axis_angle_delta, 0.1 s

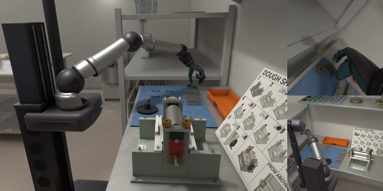R 659 488 47, 0 0 -100, 97 25 0, 36, tips 15 22 125, 24 73 126, 6 72 125, -10 40 66, -21 39 60. Base. Camera 450 -843 439, -9 94 -34, 100 8 -2

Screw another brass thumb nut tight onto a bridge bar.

position: 0.0 -0.1 -1.6; gripper: 3.6; thumb: 0.0 0.0 0.0; index: 0.0 0.0 0.0; middle: 0.0 0.0 0.0; little: 0.0 0.0 0.0
